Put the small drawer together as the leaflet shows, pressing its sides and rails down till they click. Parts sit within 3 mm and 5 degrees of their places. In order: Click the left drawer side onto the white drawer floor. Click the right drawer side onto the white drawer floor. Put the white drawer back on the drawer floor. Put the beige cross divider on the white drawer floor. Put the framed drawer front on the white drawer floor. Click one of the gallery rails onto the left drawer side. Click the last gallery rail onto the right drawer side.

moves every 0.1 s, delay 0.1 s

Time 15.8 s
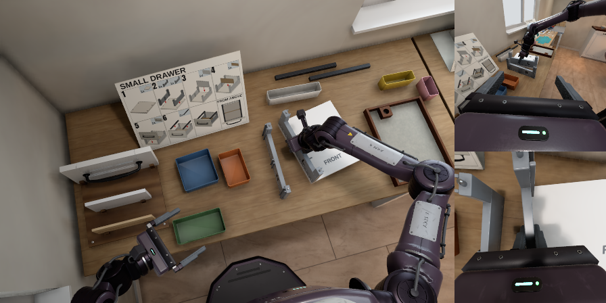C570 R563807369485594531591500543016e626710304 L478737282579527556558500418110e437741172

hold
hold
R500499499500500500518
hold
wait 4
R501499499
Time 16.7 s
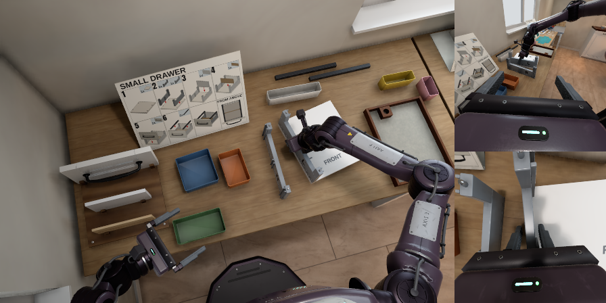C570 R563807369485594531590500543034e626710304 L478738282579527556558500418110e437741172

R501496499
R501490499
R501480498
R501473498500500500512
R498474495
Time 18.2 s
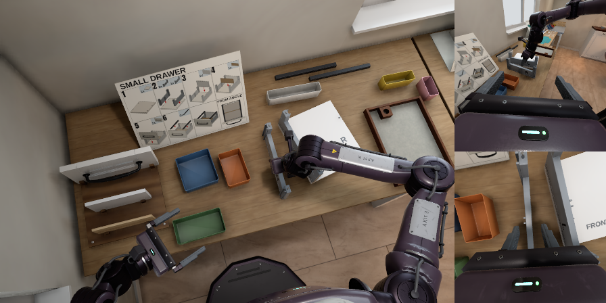C570 R547794344492594533597500523046e623709306 L478738282579527556558500418110e437741172

R500510498
R501505499
R502502499
R501501499
hold
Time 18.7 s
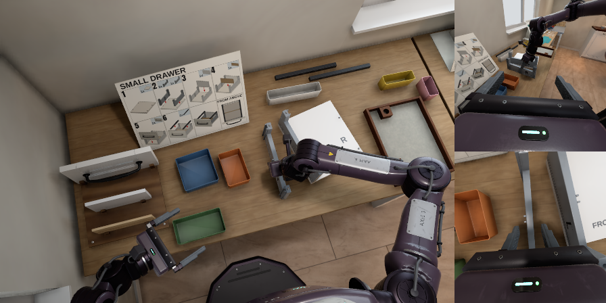C570 R547797344493594533597500523046e622710306 L478737282579527556558500418110e437741172

hold
R501500499
R501503500
R501508500e497501501
R501513500e498502501
R501517499
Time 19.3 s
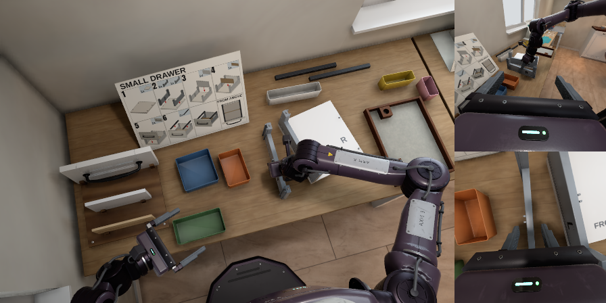C570 R547800344493594533597500523046e621711306 L478738282579527556558500418110e437741172

R500519498
R500518499500501501500
R501515499
R501510500
R501505499
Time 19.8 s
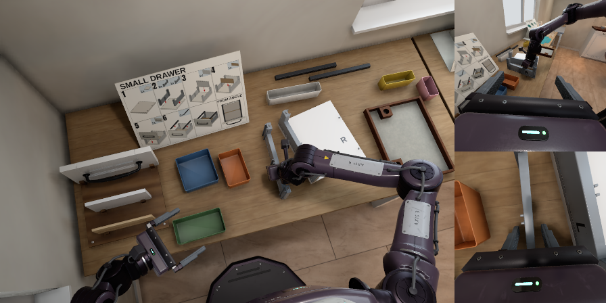C570 R547810344492594533598500522046e620715306 L478738282579527556558500418110e437741172

hold
hold
R500499500500500500460
R500499500500500500460
R501499499500500500460
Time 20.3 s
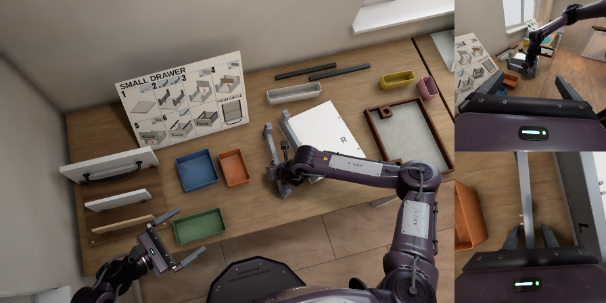C570 R547811344492594533598500522045e620715306 L478738282579527556558500418110e437741172

R501499499
R501499499500500500461
hold
hold
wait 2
R501494500
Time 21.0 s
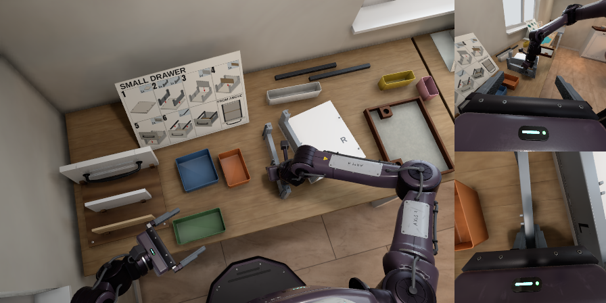C570 R547811344492594533598500522016e620715306 L478738282579527556558500418110e437741172

R501487500
R500478500
R500472498
R500475499
R500484499
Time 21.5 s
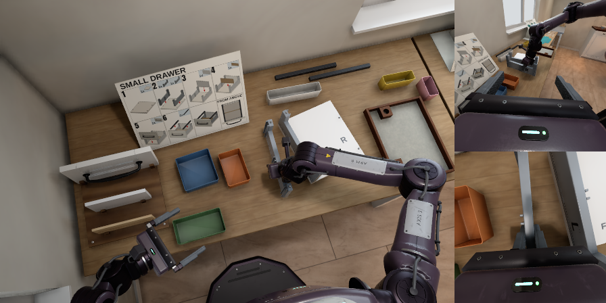C570 R547800344492594533598500522016e622711306 L478737282579527556558500418110e437741172

R501492499
hold
R501499500501500500500
hold
hold
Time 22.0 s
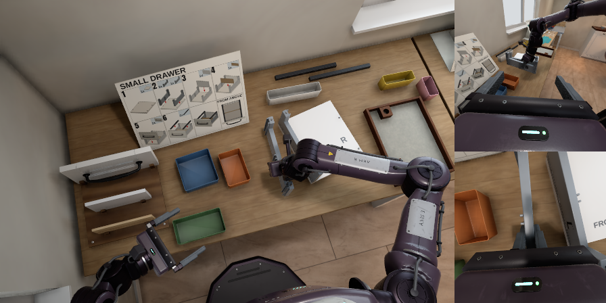C570 R547798344493594533598500522016e622710306 L478738282579527556558500418110e437741172

R500492499
R501484499
R503472500
R507462502500499500500
R516457507500498500500
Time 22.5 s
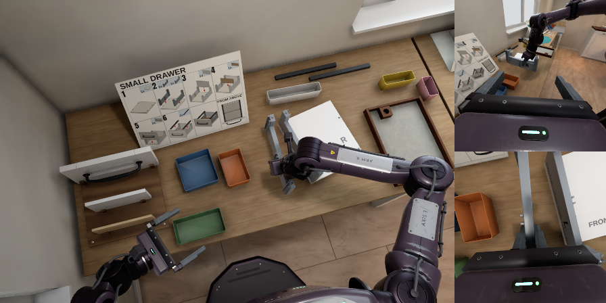C570 R548787344492594533597500523016e624706306 L478738282579527556558500418110e437741172

R527459512500498499500e520477492
R536467517500497499500
R542476521501497499500
R546486522501497499500
R548494523500496499500
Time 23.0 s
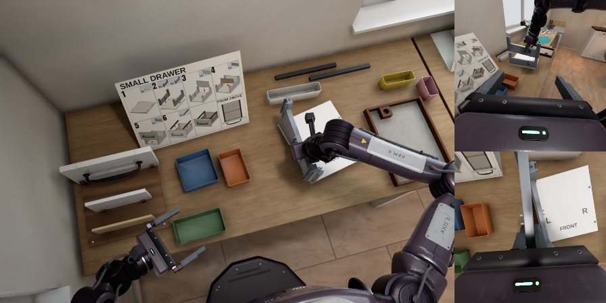C570 R565772353492594533596499527016e638698298 L478737282579527556558500418110e437742172

R547501524500496500500
R546507523501496500500
R544515521501496500500
R543521520501497500500
R541525520501497500500e505503494
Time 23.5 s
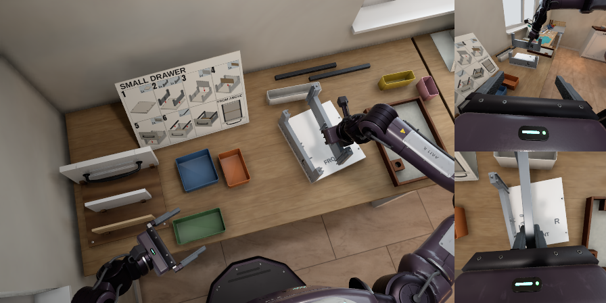C570 R591777366490594532594498535016e647700289 L478737282579527556558500418110e437742172

R539528518500497501500
R537528518500497501500
R536529517501497501500
R528527514501497501500
R520525508
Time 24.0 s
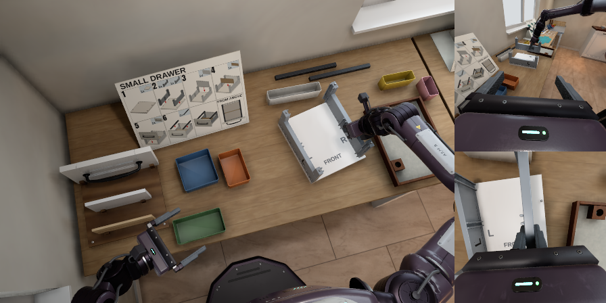C570 R612793377486594531591500541016e646703290 L478738282579527556558500418110e437741172

R509519504501499500500
R502513500
R499506499
hold
hold
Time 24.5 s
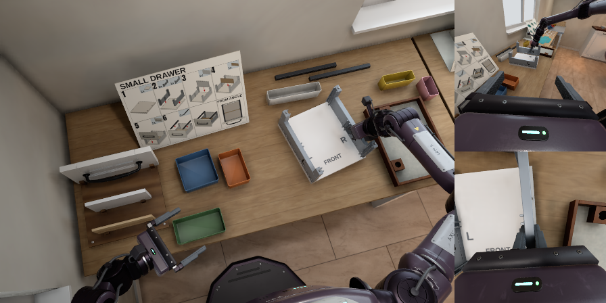C570 R616802379486594531591500542016e644706291 L478737282579527556558500418110e437741172

hold
hold
R499499499500500500500
R499498499
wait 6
R500499499
R502500499
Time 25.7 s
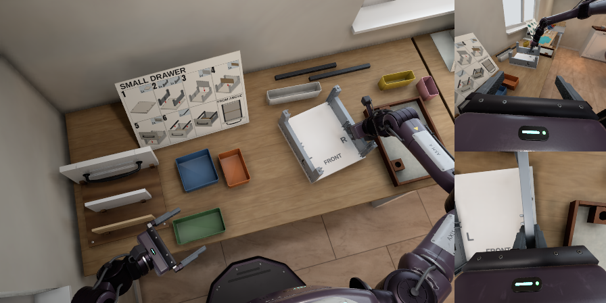C570 R616802379486594531591500542016e644706291 L478737282579527556558500418110e437741172

R504501500
R504502500
R503502500
R502503500
R501504499
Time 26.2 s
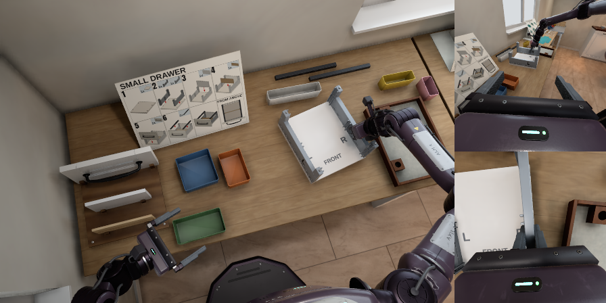C570 R618803379486594531591500542016e644707292 L478737282579527556558500418110e437741172

R500504498
R500503498
R500503499
R499503499
R499504499
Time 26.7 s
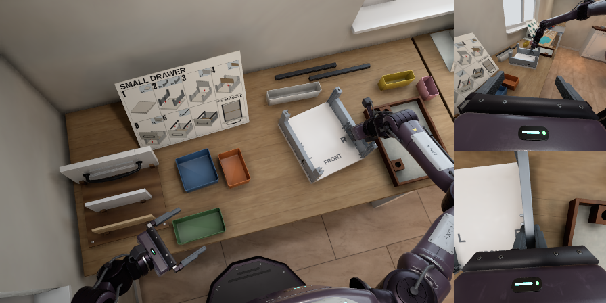C570 R618806379485594531591500542016e643708292 L478737282579527556558500418110e437741172

R500505498
R500508498
R500510498
R500512498
R501500500
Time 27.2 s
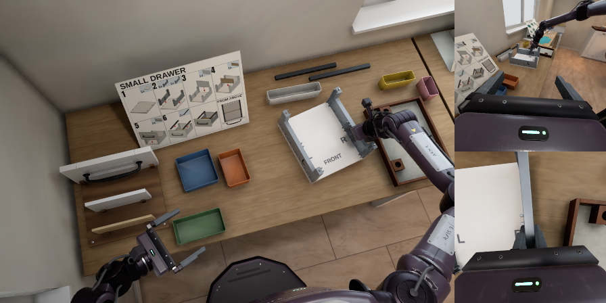C570 R618807379486594531591500542016e642708293 L478737281579527556558500418110e437741172

R500499499
hold
hold
hold
hold
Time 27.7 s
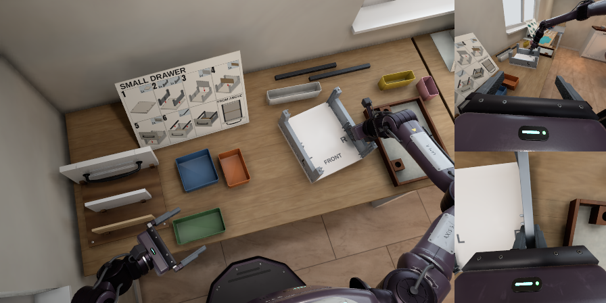C570 R618807380485594531591500543016e643708292 L478737282579527556558500418110e437741172

hold
R499498498
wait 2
R499500498
R499501498
R500502498
hold
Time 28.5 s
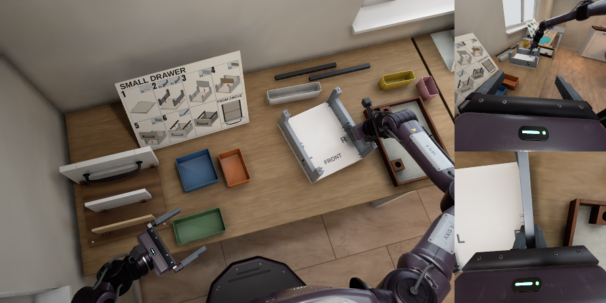C570 R618807380485594531591500542016e643708292 L478737282579527556558500418110e437741172

hold
hold
R500499499
hold
hold
hold
R500498499
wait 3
R500499499500500500518
hold
hold
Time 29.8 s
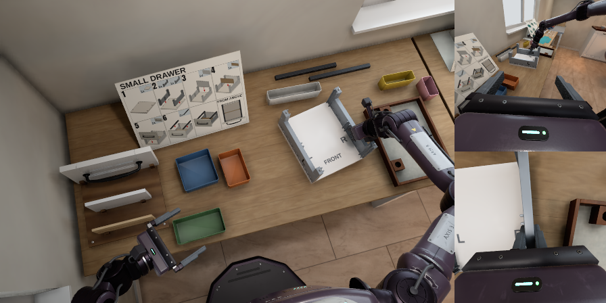C570 R618807380485594531591500543016e643708292 L478737282579527556558500418110e437741172

hold
hold
hold
R499498498
R499495498
R500490498
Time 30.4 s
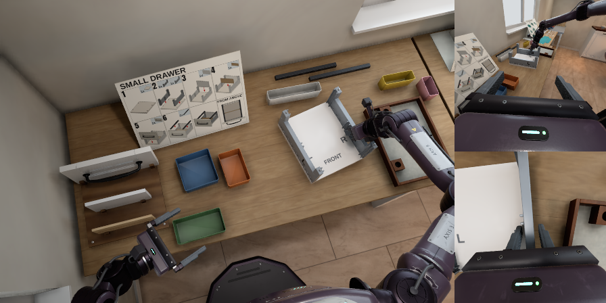C570 R618806379485594531591500543034e643708292 L478737282579527556558500418110e437741172

R500479498
R499471499500500500508
R495472498500499499500
R488477496500499498500
R477481494501498497500
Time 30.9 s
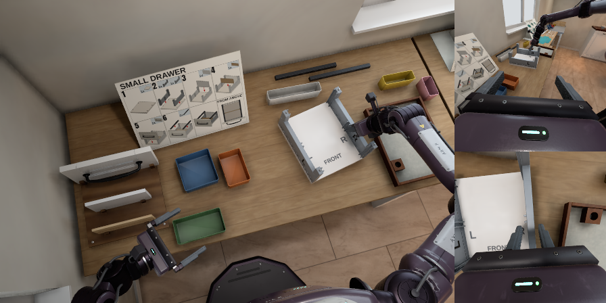C570 R616795379486594531590499543034e646703290 L478737282579527556558500418110e437741172

R468484492502496496500
R461483491502495495500
R457482489502495494500
R456481489502495494500
R458482489502496495500
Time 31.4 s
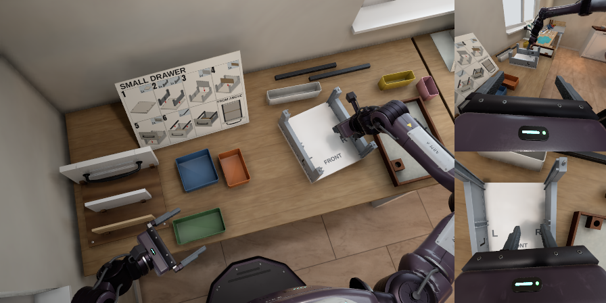C570 R594784374493594534585488551042e643701293 L478737282579527556558500418110e437741172

R463484491501496495500
R469486492501496496500e485494514
R479491494501497497500
R488494496
hold
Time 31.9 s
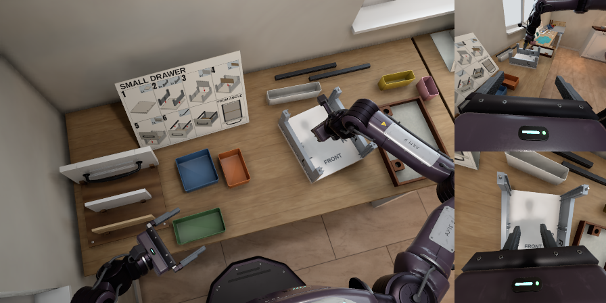C570 R579778371497593535581482555042e637699299 L478738282579527556558500418110e437741172

R499499499
hold
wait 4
R501500499
hold
hold
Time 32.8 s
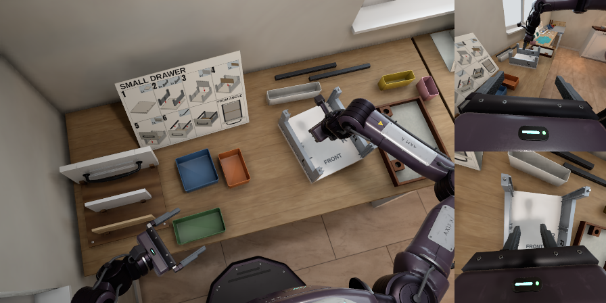C570 R579778371497594535582482555042e637699299 L478737282579527556558500418110e437741172

hold
B501500503
B503499511
B506497522
B508496533
B511495542
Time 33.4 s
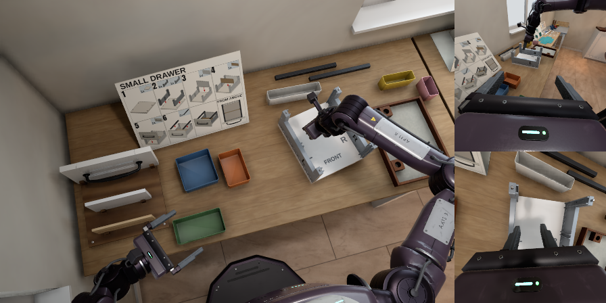C570 R567778376494593535577482561042e631699307 L473737280574527562564500423110e440741168

B514494551
B516494559
B517493566
B518493571
B520492575
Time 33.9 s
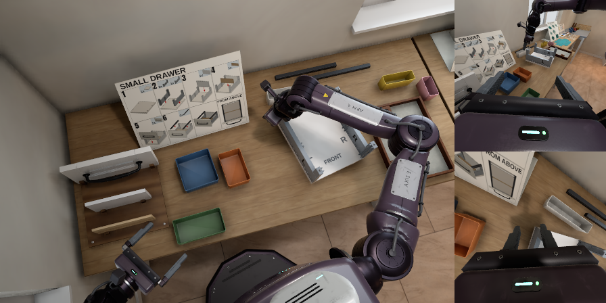C570 R531778387487594533562482577042e607699335 L460738273559527576579500439110e453741156

B521492577
B521492577
B520492576
B519492574
B518493570
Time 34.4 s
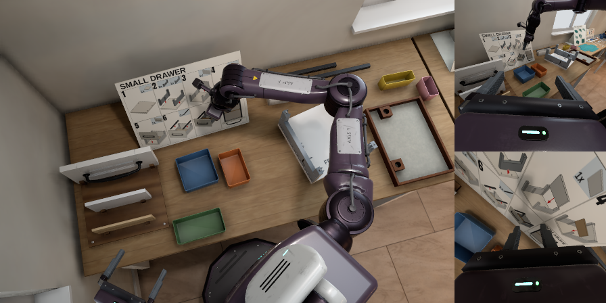C570 R480778389478594527537482591042e568699361 L446738259534527590594500465110e473741145

B517494565
B516494558
B513494550
B511495541
B508497531
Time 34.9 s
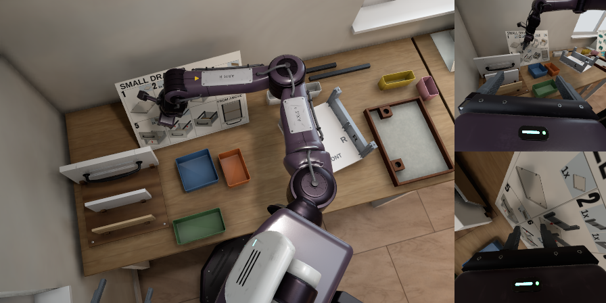C570 R444778381473594522517482597042e536699372 L438738246514527595599500485110e489741141

B505498520
B502499510
hold
hold
hold
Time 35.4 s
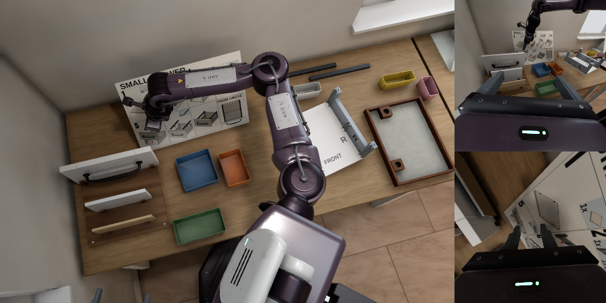C570 R438778378472593521513482597042e530699374 L437737243511527596599500489110e492741140

hold
hold
hold
hold
R501493499
R500487498
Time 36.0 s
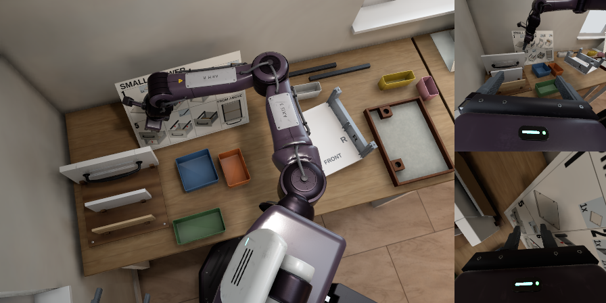C570 R438778378472594521513482597042e530699374 L437737243511527596599500489110e492741140

R496482491500499500500
R492480483499497499500
R486485472498495499500
R481493462498494498500
R477498455498494498500e465494490
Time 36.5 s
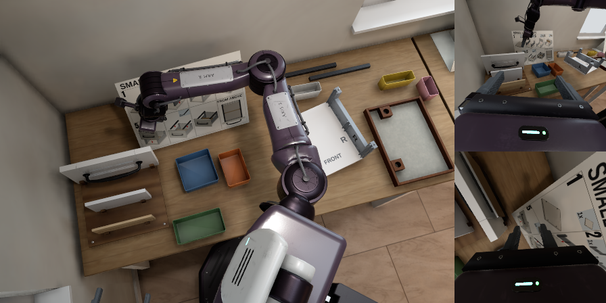C570 R433770369472594518507484598042e522697372 L437737244511527596599500489110e492741140

R476499453497493498500e463490487
R477500453497493498500e463492484
R477502453497493497500e462499481
R477503454497492497500e464502479
R477505454496492497500e463494475
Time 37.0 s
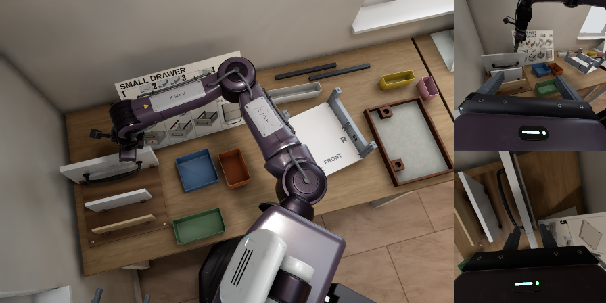C570 R417770340475596508492489599042e502694363 L437737243511527596599500489110e492741140

R478508454496493496500e464495472
R478507454496493497500e465500469
R480508456496493497500e469503469 Le497500500
R482508461496494497500e472498468
R487514472497495498500e479501474
